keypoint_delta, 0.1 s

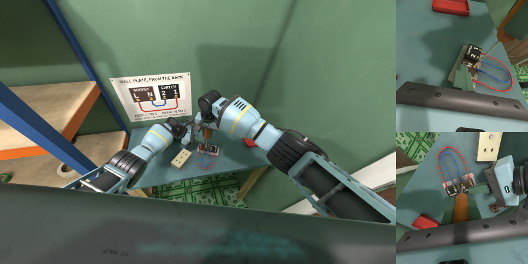R 46 496 442, 1 100 7, -94 -2 35, 23. L 23 600 480, 80 60 -3, -4 0 -100, 0. Base. Head 6 47. Camera 1444, 0 73 68, 100 0 0

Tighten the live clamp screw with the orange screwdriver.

R502503504478501505520502489 L501508499497502499497502499 B500500500
